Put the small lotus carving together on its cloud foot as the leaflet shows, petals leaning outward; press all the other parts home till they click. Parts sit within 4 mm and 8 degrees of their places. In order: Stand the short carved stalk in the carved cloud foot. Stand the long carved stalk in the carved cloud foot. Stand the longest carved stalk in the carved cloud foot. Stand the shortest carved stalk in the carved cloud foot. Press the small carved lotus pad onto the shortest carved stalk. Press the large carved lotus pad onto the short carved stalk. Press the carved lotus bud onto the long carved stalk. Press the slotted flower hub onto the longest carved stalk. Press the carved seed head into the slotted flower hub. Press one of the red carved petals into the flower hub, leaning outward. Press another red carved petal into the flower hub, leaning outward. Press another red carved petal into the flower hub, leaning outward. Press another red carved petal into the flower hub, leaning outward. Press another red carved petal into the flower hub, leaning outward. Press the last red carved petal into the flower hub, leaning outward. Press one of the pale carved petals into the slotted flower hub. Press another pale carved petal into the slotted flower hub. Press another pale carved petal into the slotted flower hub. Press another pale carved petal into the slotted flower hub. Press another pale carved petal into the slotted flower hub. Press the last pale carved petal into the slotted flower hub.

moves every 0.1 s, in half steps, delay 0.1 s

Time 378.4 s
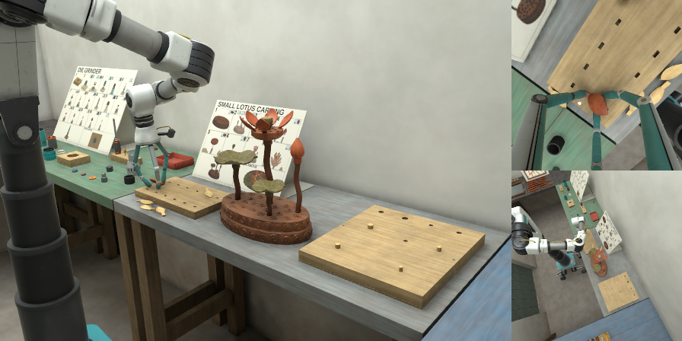C518 R413631613505600508441509420038t500469700i520511701m481511701e459529540

Ri494497500m506497500
Ri494497499m506496499
Ri494497499m506496499
Ri494496499m507496499
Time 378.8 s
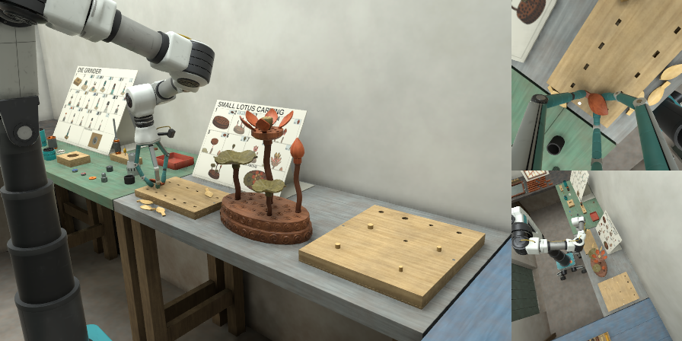C518 R413631613505600508441509420027t500469700i513508701m488507701e459529540

Ri494496499m506497499
Ri495497499
hold
hold
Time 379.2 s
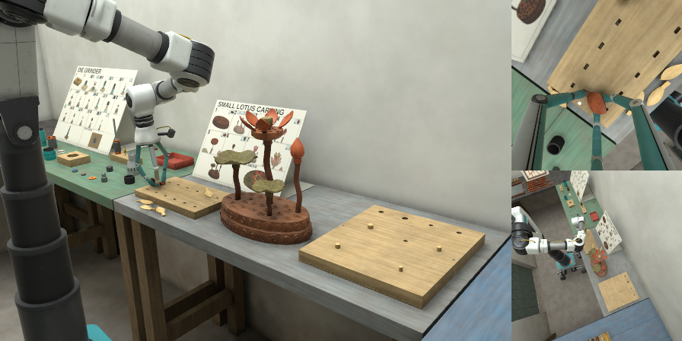C518 R413631613505600508441509420017t500469700i507504700m494504700e459529540

R499496501
R499492501
R500486503
R501482504
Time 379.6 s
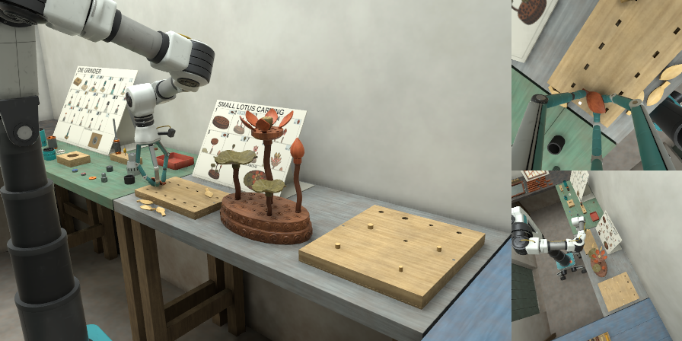C518 R413630614505600508441509420017t500469700i506503700m494504700e459528541

R501482504
R501482507
hold
hold
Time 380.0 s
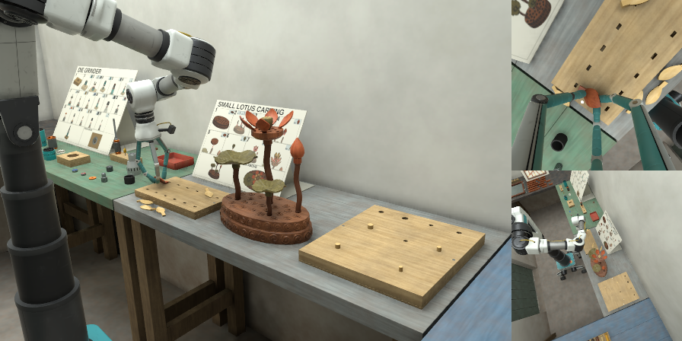C518 R414628614505600508441509420017t500469700i506503700m494504700e460527541

hold
hold
Rt500502500i498499500m503498500
Rt500505500i496498500m504498500
Rt500505500
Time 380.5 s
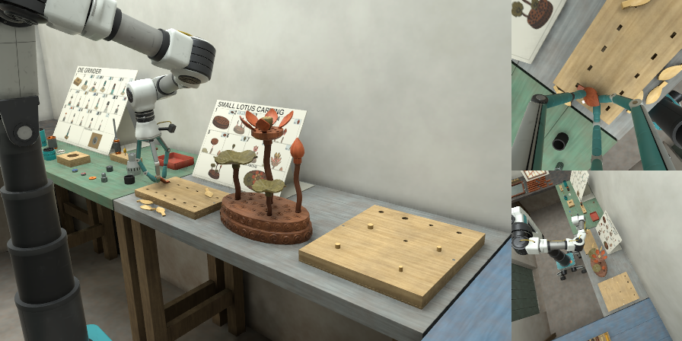C518 R414627615505600508441509420016t500470700i506503700m494503700e460527541

Rt500505500
Rt500504499i493497497m508496497
Rt500508497i487493493m514492493
Rt500513496i481489491m520489490
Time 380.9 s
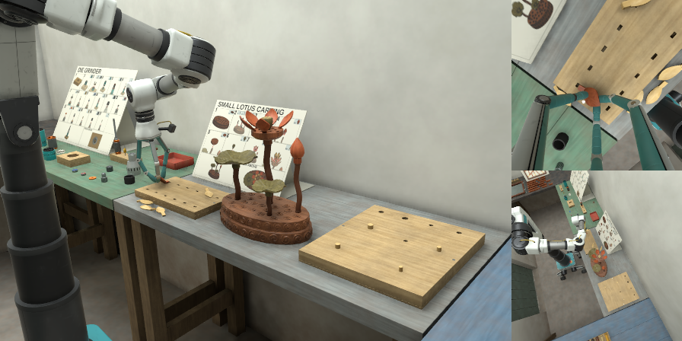C518 R414627615505600508441509420012t500474700i505503700m495503701e460527541

hold
R499500499m519491491
hold
hold
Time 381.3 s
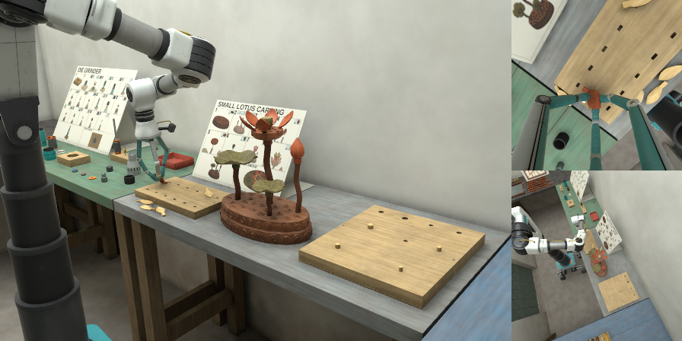C518 R414627615506600508441510420006t500479697i504499699m496499699e460527541

hold
R497494500
R497486500
R497476500i482493492
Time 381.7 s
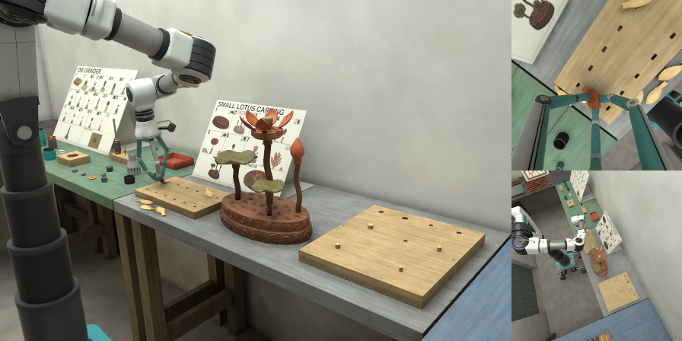C518 R414626615506600508441510420006t500479697i504499699m496499699e460526541

R499470499t500509498i481493492m520492491e508482503
R499466499e510478505
R497468500
R497476500i481492492
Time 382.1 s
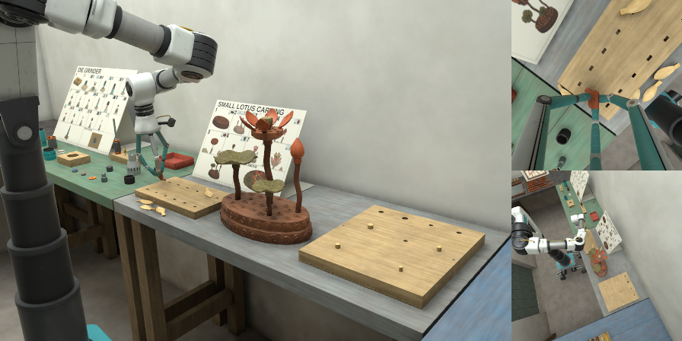C518 R414622615505600508441509420006t500480698i504499699m496499699e461524541

hold
hold
hold
hold
R502490496500502500500
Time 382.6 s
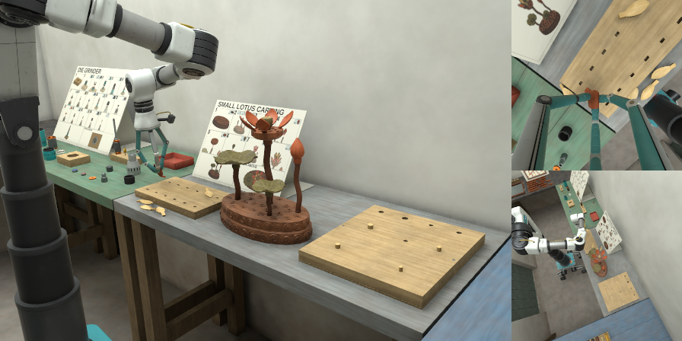C518 R414619615505600508441509420006t500480698i504499699m496498699e462522541

R510478491501506501500
R529456476507514507500
R550438460509522513500
R573420441513534520500
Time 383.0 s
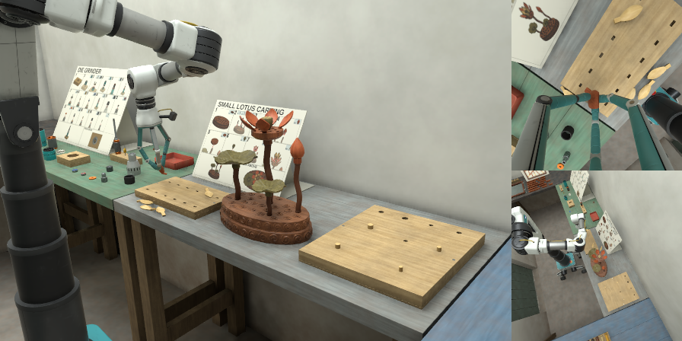C518 R417615613504599509437510423006t500480698i504499699m496498699e465521539

R589410426514540527500
R600404419514546530500
R604402415514546533500
R603402417513546534500
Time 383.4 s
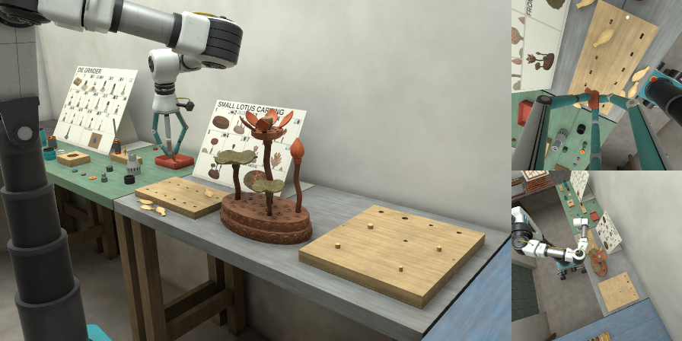C518 R431601601492598518420505440006t500480698i504499699m496498699e477516515

R604404418513546535500e526460316
R604404418510546534500
R604404418508544536500
R604402418507544540500
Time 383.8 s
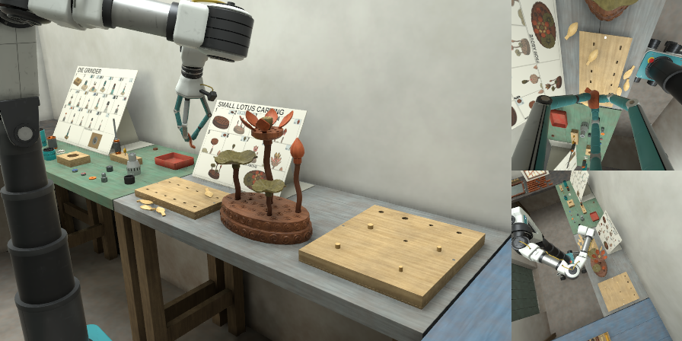C518 R447585588480594528408491462006t500480698i504499699m496498699e483510485

R603404417505542541500
R604404418504542543500
R604404418503542541500
R604404418501540543500
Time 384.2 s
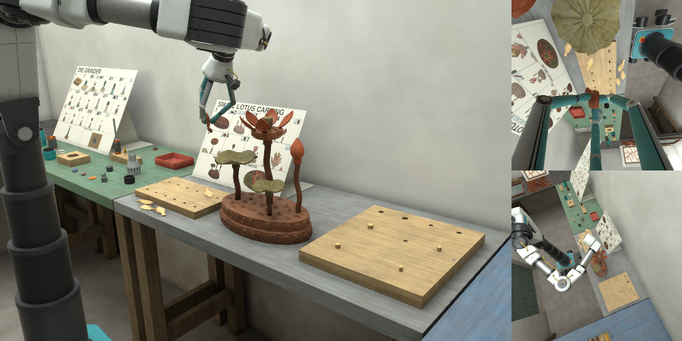C518 R464569575467587537406470484006t500480698i504499699m496498699e480504462

R604404418500540544500
R604408418499538547500
R605414417498538548500
R610432413495536551500
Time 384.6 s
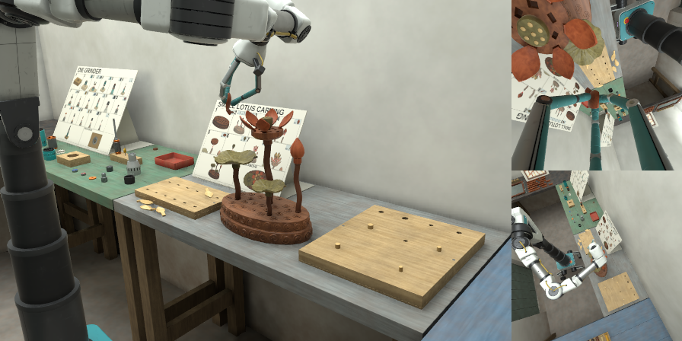C518 R481553562456577546415448505006t500480698i504499699m496498699e476500449

R614452409494536552500e493494487
R617484406492536556500e501508507
R619510404491534558500e511518530
R605536414491530552500m520492491
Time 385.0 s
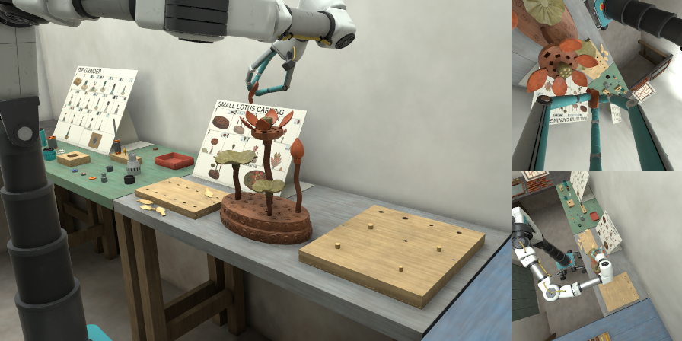C518 R499546548445563554438425523005t500480698i504499699m497498699e474499445

R586552429491524544500
R557560453493516531500
R531560472
R510550488497504508500
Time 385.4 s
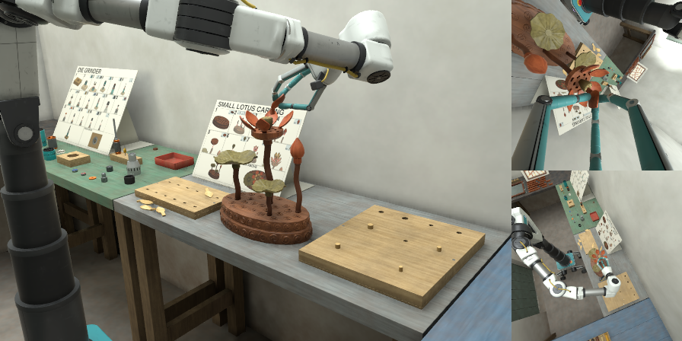C518 R514554536438550560462414533005t500480698i504499699m497498699e477505454

R500536497
hold
R496508501499500499500
hold
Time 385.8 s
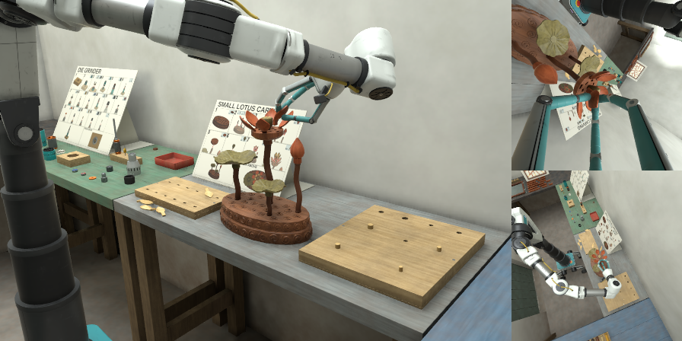C518 R514559536437550560464413534005t500480698i504499699m497498699e477507456

hold
hold
hold
hold
R494496500
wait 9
R494500500500500497500
R496504498497500494500
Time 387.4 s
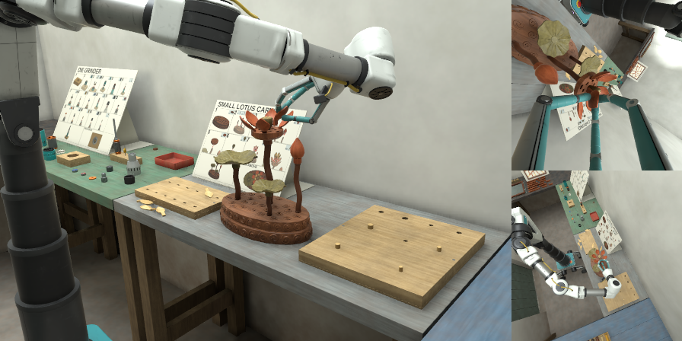C518 R514559536438550560463414534005t500480698i504499699m497498699e477507456

R497506497496498493500
R500506497495498491500
R500506497495498491500
R500506497496500493500
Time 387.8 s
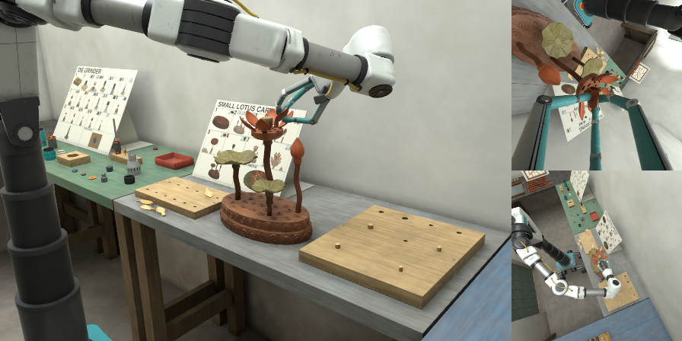C518 R515560535439553558460415535005t500480698i504499699m497498699e477507455

R497506500497500494500
R496506504
R493504507
R493504510
